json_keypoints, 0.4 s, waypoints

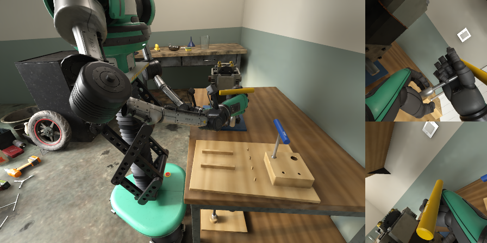R 454 -72 979, 3 100 0, 99 -3 14, 0, tips 35 69 100, 21 43 63, 5 40 64, -10 39 59, -14 27 53. L 443 -142 886, 51 -86 0, -86 -51 1, 36, tips 15 -21 125, 22 -72 126, 4 -72 125, -9 -41 57, -21 -41 52. Base. Camera 316 -740 1242, -10 85 -51, 100 8 -6
{"right": {"points": [451.1, -191.8, 979.3, 444.5, -71.5, 977.4, 464.3, -72.1, 980.1], "thumb": [34.7, 69.5, 99.6], "index": [20.6, 42.8, 62.7], "middle": [5.4, 40.1, 63.8], "ring": [-9.5, 39.1, 58.9], "little": [-13.7, 27.4, 52.7]}, "left": {"points": [381.4, -39.2, 885.7, 418.4, -156.8, 886.5, 466.9, -127.9, 886.0], "thumb": [14.8, -20.5, 124.7], "index": [21.5, -72.0, 125.5], "middle": [3.5, -71.8, 125.3], "ring": [-9.4, -41.1, 57.2], "little": [-21.3, -40.6, 51.9]}, "base": [0.0, 0.0, 0.000]}

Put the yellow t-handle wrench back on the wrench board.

{"right": {"points": [451.0, -191.7, 980.0, 444.4, -71.5, 977.6, 464.2, -72.0, 980.3], "thumb": [33.8, 75.6, 91.2], "index": [20.9, 40.9, 64.1], "middle": [5.4, 40.7, 63.0], "ring": [-10.0, 38.2, 58.9], "little": [-11.5, 28.2, 52.4]}, "left": {"points": [380.9, -33.4, 893.3, 417.3, -150.9, 885.2, 466.3, -122.2, 887.4], "thumb": [14.6, -20.5, 124.8], "index": [21.5, -72.1, 125.5], "middle": [3.5, -72.8, 125.3], "ring": [-9.5, -41.3, 57.1], "little": [-20.8, -39.9, 52.3]}}
